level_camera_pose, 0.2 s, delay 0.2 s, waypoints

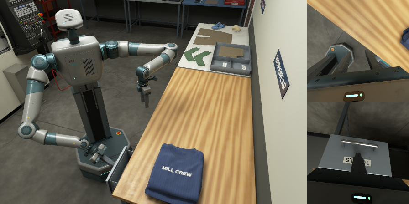R -287 1211 795, 72 65 -25, 33 0 95, 0. L -79 934 1126, 1 100 0, 44 0 -90, 59. Base. Camera 1941, -1 63 77, 100 2 0
R428803449572565475533500595000 L480733532501600500544500410059 B500500500

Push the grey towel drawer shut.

R438803445572564475533500594000 L480733531500600500543500410059 B500500499
